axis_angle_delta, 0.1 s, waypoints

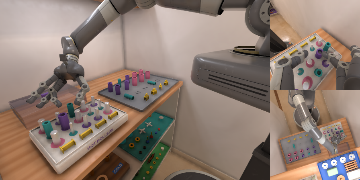R 412 510 143, -71 26 -65, 34 94 0, 44, tips 0 -35 175, 30 115 165, 0 32 178, -30 116 164. Base. Camera -97 494 392, 79 -44 -43, -49 -87 -2

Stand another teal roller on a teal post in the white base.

position: 2.5 -6.9 -0.4; rotation: -0.28 -0.81 0.51 11.0; gripper: 4.5; thumb: 0.0 0.0 0.0; index: 0.0 0.9 -0.7; middle: 0.0 0.0 0.0; ring: 0.0 0.8 -0.7
base: 0.1 0.0 0.1
